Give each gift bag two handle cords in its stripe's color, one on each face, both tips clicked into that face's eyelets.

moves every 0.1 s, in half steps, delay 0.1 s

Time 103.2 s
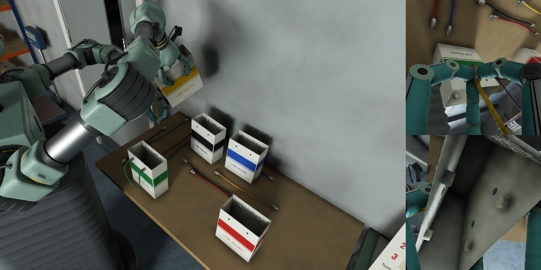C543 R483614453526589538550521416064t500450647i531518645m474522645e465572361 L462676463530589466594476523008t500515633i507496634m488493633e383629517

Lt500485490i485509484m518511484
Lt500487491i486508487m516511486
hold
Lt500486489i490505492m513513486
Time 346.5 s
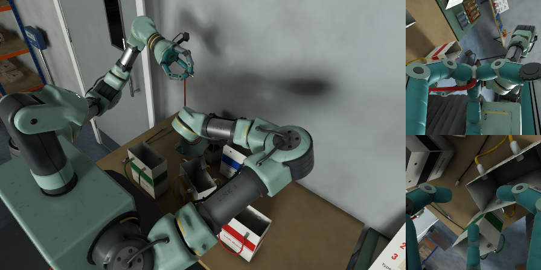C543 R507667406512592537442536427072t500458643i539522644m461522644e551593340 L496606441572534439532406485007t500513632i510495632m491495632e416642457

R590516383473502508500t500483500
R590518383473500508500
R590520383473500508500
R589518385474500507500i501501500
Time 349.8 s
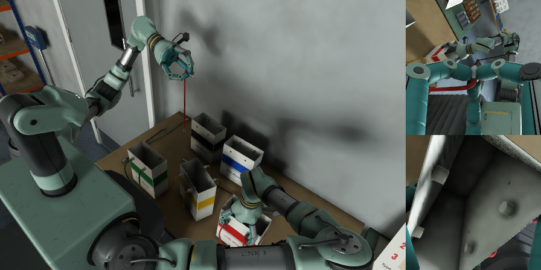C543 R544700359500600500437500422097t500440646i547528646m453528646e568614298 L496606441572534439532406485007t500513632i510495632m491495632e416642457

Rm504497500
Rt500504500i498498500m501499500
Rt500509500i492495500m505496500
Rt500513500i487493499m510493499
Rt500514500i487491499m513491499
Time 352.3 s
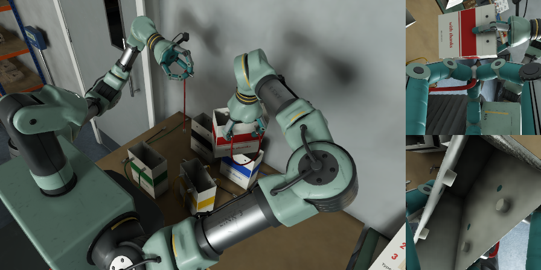C543 R535623399507596527523525406074t500448647i537521646m464521646e549575315 L496606441572534439532406485007t500513632i510495632m491495632e416642457

R471492609517432468500
R468490601516440470500
R463484591512452475500
R457472575509468482500
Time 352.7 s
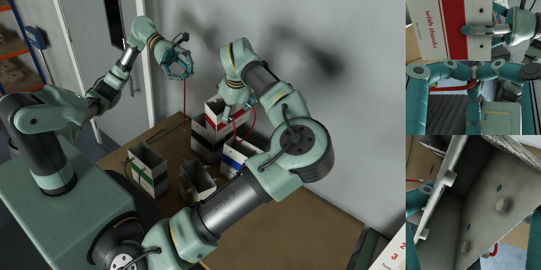C543 R530621419510591540563525427074t500448646i537520646m464520646e545575328 L496606441572534439532406485007t500513632i510495632m491495632e416642457

R453466559506480490500
R453464542
R463468528m503492499
R474478516
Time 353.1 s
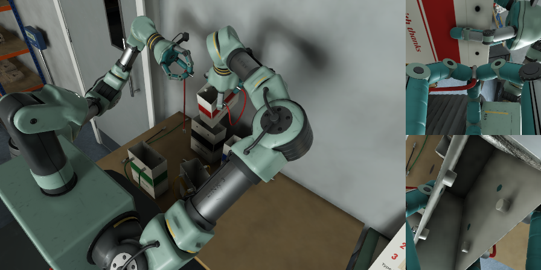C543 R523616432511589545576522439074t500448646i537520646m464520646e539573338 L496606441572534439532406485007t500513632i510495632m491495632e416642457

R487486506
hold
hold
R500496496
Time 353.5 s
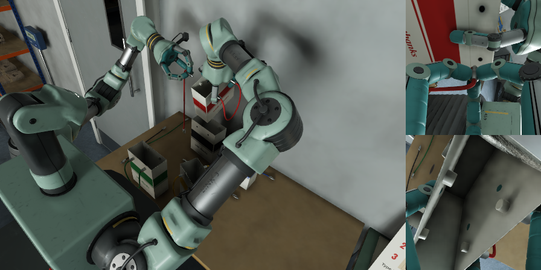C543 R519614434511589545576522439074t500448646i537520646m464520646e535572341 L496606441572534439532406485007t500513632i510495632m491495632e416642457

hold
hold
hold
hold
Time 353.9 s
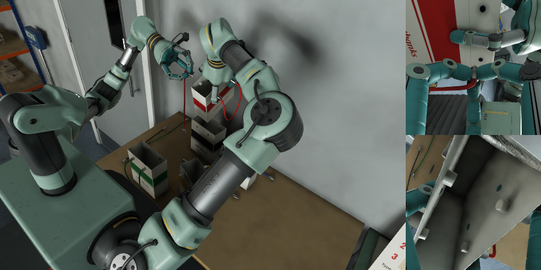C543 R519614434511588545576522439074t500448646i537520646m464520646e535572341 L496606441572534439532406485007t500513632i510495632m491495632e416642457

hold
hold
Ri499495500m504493499
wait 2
L501498492
L503498488499498497500
L507498481496498494500
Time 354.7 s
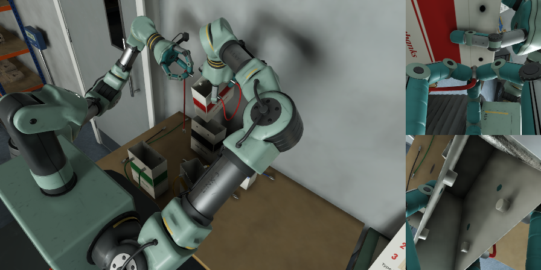C543 R519614434511588545576522439074t500448646i537520646m464520646e535572341 L496606441572534439532406485007t500513632i510495632m491495632e416642457

L510500474495496491500
L511500472495496491500
L510500474497496492500
L510498480498498495500
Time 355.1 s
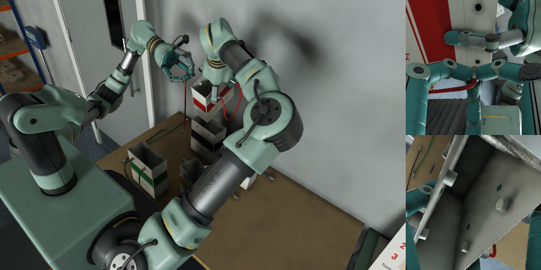C543 R519614434511588545576522439074t500448646i537520646m464520646e535572341 L497607438574530440528405488007t500513632i510495632m491495632e417646456

L508498486
L507500488
L506500490
L506500490
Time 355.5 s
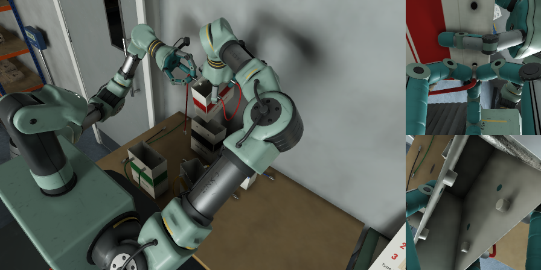C543 R519614434511588545576522439074t500448646i537520646m464520646e535572341 L499607436576527441526404489007t500513632i510495632m491495632e418648455

hold
hold
hold
hold
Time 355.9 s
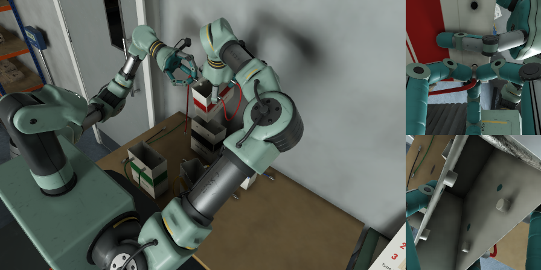C543 R519614434511588545576522439074t500449646i537520646m464520646e535572341 L500607435575528440526404489007t500513632i510495632m491495632e419649455

L502498494
R500498496500502500500 L506498491
R500498494501506503500 L509500489i477512478m522513478
R499498493501508503500 L514502486
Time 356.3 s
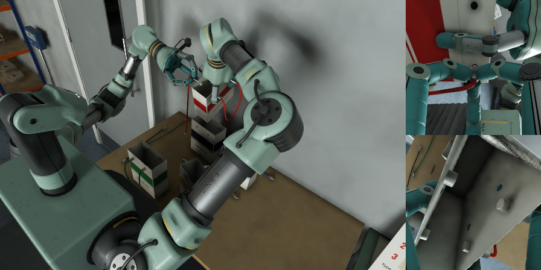C543 R519614434511588545576522439074t500449646i537520646m464521646e535572341 L500607435575527440526404489007t500513632i510495632m491495632e419649455

R497498490500510504500 L517502483
R497498492500510504500 L519504480
R495498491500510504500t500515498i492491498m509486497 L520504478
R494498493500508504500 L522504478
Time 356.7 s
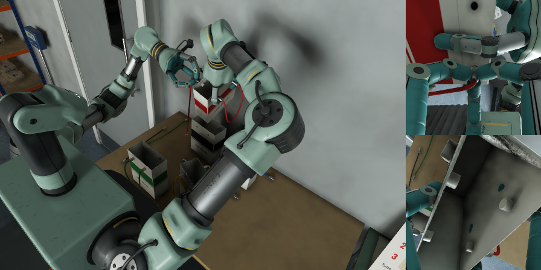C543 R520614433511589545572524435074t500451646i539522647m465524646e536572340 L502607433576527441526404489007t500513632i510495632m491496632e421649455

R491496494501508503500 L522504478
R491496496501506503500t500510499i491489498 L522504478
Rt500509499i486491497m510487496 L519504480
Li478513480m523512479e521508491
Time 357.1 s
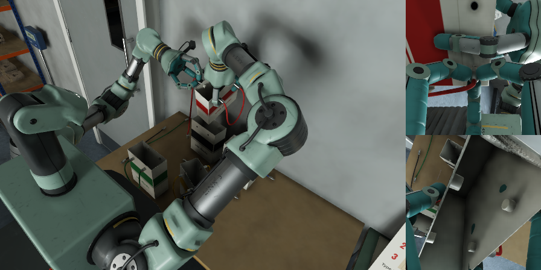C543 R521615432511588545569526433073t500454646i538524647m467526646e537572339 L504608432576527441526404489007t500513632i510495631m491496632e422650454

hold
hold
Ri488488497m507485497
hold
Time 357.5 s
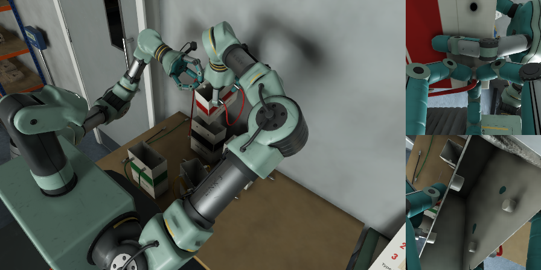C543 R521615432511588546569526433071t500455646i537525646m469527645e537573339 L505608431576527441526404489007t500513632i510495631m490496632e424650453

hold
hold
hold
Ri489488498m506485498
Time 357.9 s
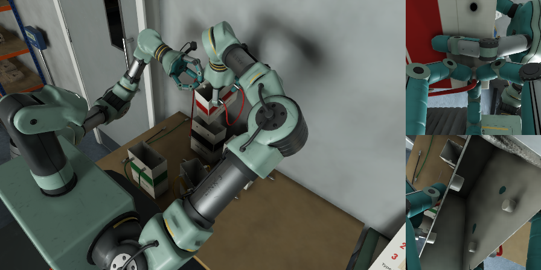C543 R521615432511588546569526433071t500455646i537524646m469527645e537573339 L505608431576527441526404489007t500513632i510495631m490496632e424650453

hold
hold
L509502489
L510504487
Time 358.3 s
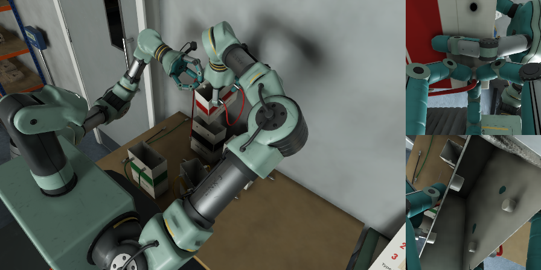C543 R521615432511588545569526433071t500455646i537524646m469527645e537573339 L505608431576527441526404489007t500512632i510495631m490496632e424650453

L512504486
Ri489487497m505484498 L513504484
L513504484
Ri487490497m508486497
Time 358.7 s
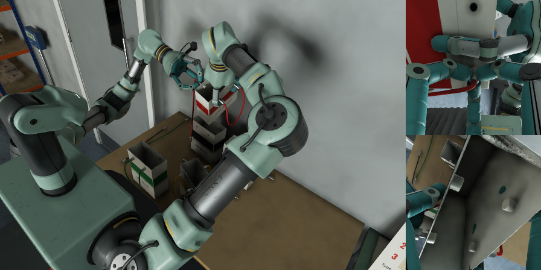C543 R521615432511588545569526433071t500455646i537524646m469527645e537573339 L505608431576527441526404489007t500512631i510495631m490496632e424650453

R487492501 L510502487
L506502490
R486492503499502497500 L500500496
R488492504499500497500 L490498503
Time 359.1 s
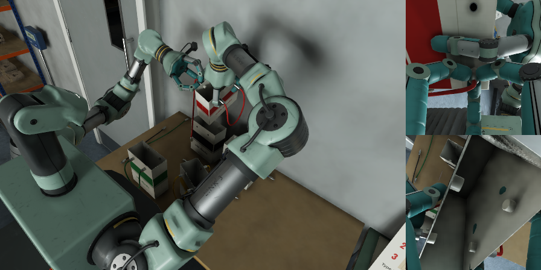C543 R521615432511588546569526433071t500455646i536525646m469528645e537573339 L505608430576527441526404489007t500512631i510495631m491496632e424650453

R488492504499498497500 L484494509
R491492501499498497500 L480492511
R496494500499498497500i491490498m508489498 L483492510
R499494497 L486494507
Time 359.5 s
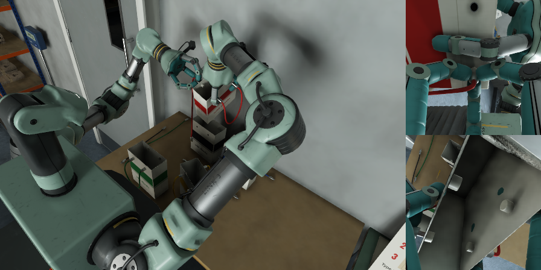C543 R519614433511588545571525434069t500453646i533523646m468524645e536572340 L503608432575528440526404489007t500512632i510495632m491496632e422650454

Ri495492499m508494498 Lt500483487i477513478m523512477
hold
hold
Ri496493499m506496499 Lt500484487i478512479m522512478
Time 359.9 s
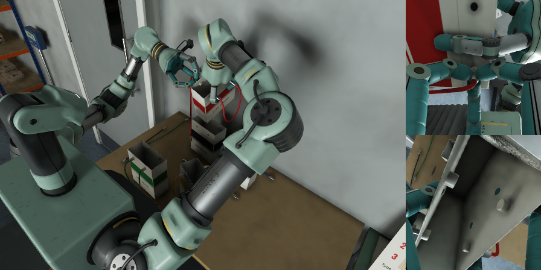C543 R519614433512589545571524434067t500451647i532521646m470522644e535572340 L502608433575528440526404489007t500512632i510495632m491496633e421649455

Lt500492495i488507491m512506491
Lt500501500i499500500m501500500
Lt500502500i501499500m499499500
Ri497492499 Lt500503500i503499500m497498500
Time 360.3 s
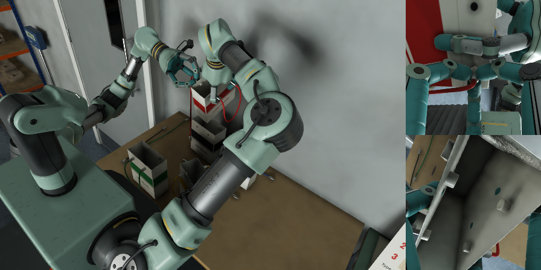C543 R519614433512589545571524434067t500451647i533521646m470522644e535572340 L502608433575528440526404489007t500513632i510494633m491496633e421649455

Lt500503499i503499499m497498499
Lt500508500i508496499m491495499
Lt500516502i514492500m485491500
Ri496491499m504494499 Lt500514501i514492500m486491500
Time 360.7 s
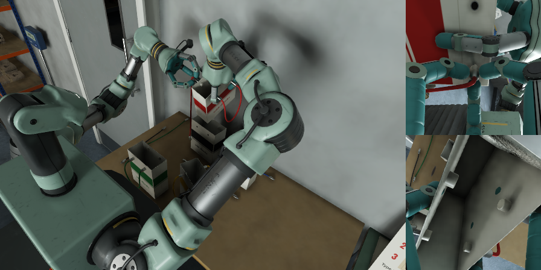C543 R520614433512589545571524434068t500451647i533521646m471523644e536572340 L502607434575528440526404489017t500518632i514492632m486493633e420649455

hold
Lt500503499
Ri497490498
hold
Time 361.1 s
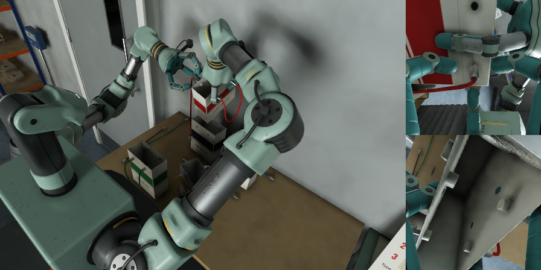C543 R519614433512589545571524434067t500451647i534520646m471522644e536572340 L502607434575528440526404489047t500532633i527485632m473485633e420649455

L499496497
L496496499
L487496506499500502500
L474494516
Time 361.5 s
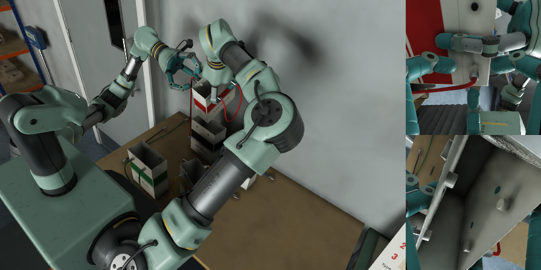C543 R519614433512589545571524434067t500451647i534519645m471522644e536572340 L501607434575528440526404489048t500532633i528484632m472484633e420649455

R499498497500498500500 L464506524497496512500
L461524527495492524500
R498496499501494498500 L461556523490484541500
R500494500501494496500i496491499m502494499 L462582519486474557500e453500509
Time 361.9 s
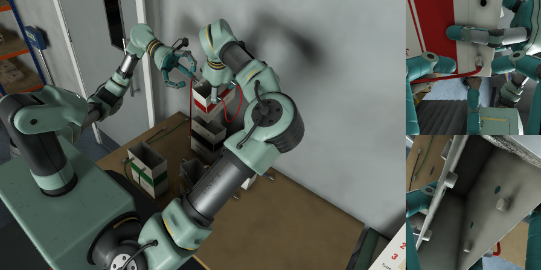C543 R520614433511589545572524435067t500451647i534519645m471522644e536572340 L497609438575531441532406491048t500532633i528484632m472484633e415648456

R499494502500492496500 L466606514483466569500e454504507
R500494500500492496500 L470616510484460573500e459506505
R500496500 L480624503485454574500e464508503
L487628495489448571500i499500500m501500500e478512500
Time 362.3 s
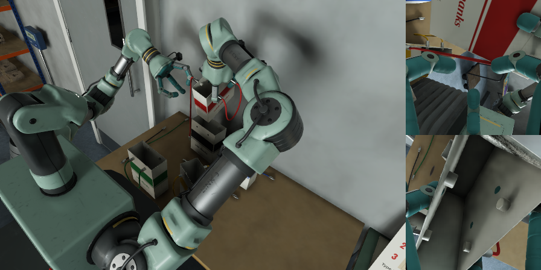C543 R519614434511588545575522438067t500451647i534519646m471522644e535572341 L490626442569553450564424508048t500532633i528484632m472484633e407649458

L496628488492444568500e493514497
L502628484494442562500t500494498i492504496m508505496e507520494
L506614481496446552500t500496500i497502500m503502500
L505592483498454542500t500495498i494504497m507504497
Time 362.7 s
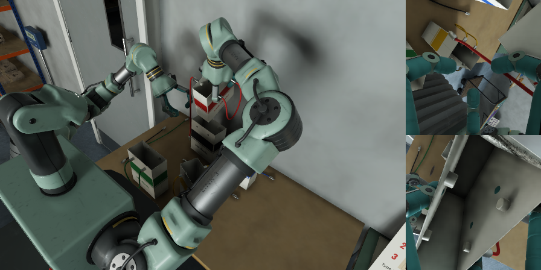C543 R519614434511588545576522439067t500451647i534519646m471522644e535572341 L489649441556576467582456537044t500531632i526485632m475485632e404651457

L503560486500468528500t500500501i501499502m499499502
L501534492500482515500
L500514494501492507500
hold
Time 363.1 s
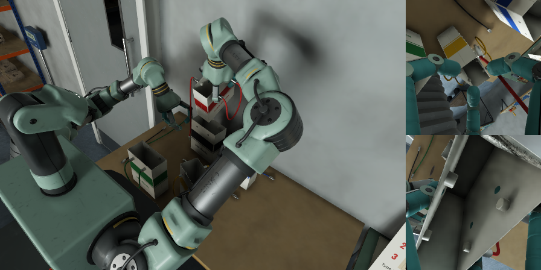C543 R520614434511588545576522439067t500451647i534519646m471522644e535572341 L489663440546586477579473555038t500528632i523487632m477487632e406654457

hold
hold
hold
hold
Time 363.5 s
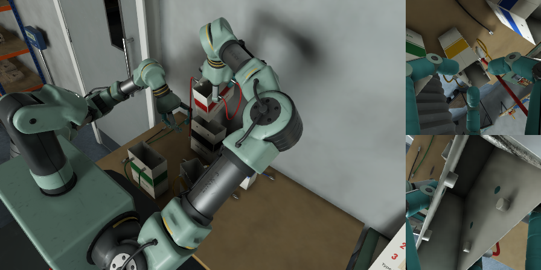C543 R519614434511588545576522439067t500451647i534519646m471522644e535572341 L489664440545587478578473556039t500528632i524486632m476486633e406654457

hold
L499496497
hold
hold
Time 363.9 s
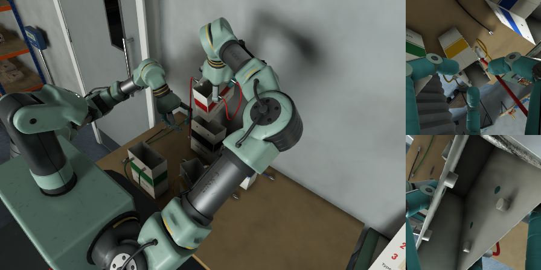C543 R520614434511588545576522439067t500451647i534519646m471522644e535572341 L489664440545587478578473556040t500528632i524486632m476486633e406654457

hold
L504502495501498498500
L509508493503496497500t500495500i497502500m504502500
L517520490507494494500i496503500m504503500
Ri497492499m502493499 L524530488512492492500t500495500m504503500
L529538486514490491500t500497500i496502500m504503500
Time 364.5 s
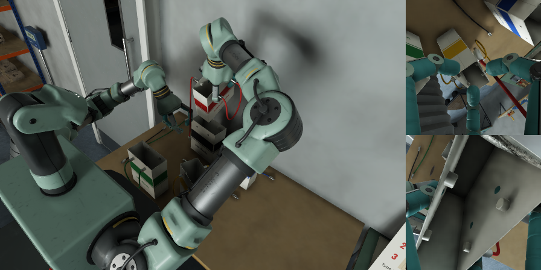C543 R520614434511588545576522439067t500451647i534519646m471522644e535572341 L490665439547586481577471557034t500524632i522487632m479488633e406655456

L534540486515490489500t500497500i496502500m505502500
L529536486513490490500t500497500i496502500m505502500
L524530488510492491500t500497500i496502500m505502500
L516518491t500496500i496502500m504503500
